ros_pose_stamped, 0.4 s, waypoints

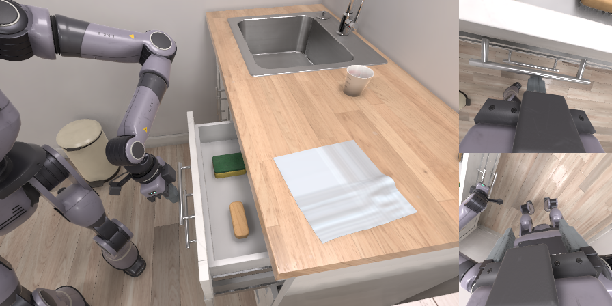R 279 11 1188, 0 0 -100, 0 -100 0, 94. L 376 301 781, 24 23 -94, 71 -70 1, 0. Camera 711 96 1357, -40 54 -74, 81 58 -1
right_pose: {position: {x: 0.2789, y: 0.0109, z: 1.1877}, orientation: {x: -1.000, y: 0.000, z: 0.000, w: 0.000}}
right_gripper: {position: 0.0940}
left_pose: {position: {x: 0.3759, y: 0.3009, z: 0.7810}, orientation: {x: -0.908, y: -0.382, z: -0.158, w: 0.062}}
left_gripper: {position: 0.0000}

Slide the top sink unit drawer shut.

right_pose: {position: {x: 0.2791, y: 0.0109, z: 1.1874}, orientation: {x: -1.000, y: 0.000, z: 0.000, w: 0.000}}
left_pose: {position: {x: 0.4396, y: 0.3657, z: 0.7796}, orientation: {x: -0.887, y: -0.378, z: -0.247, w: 0.099}}
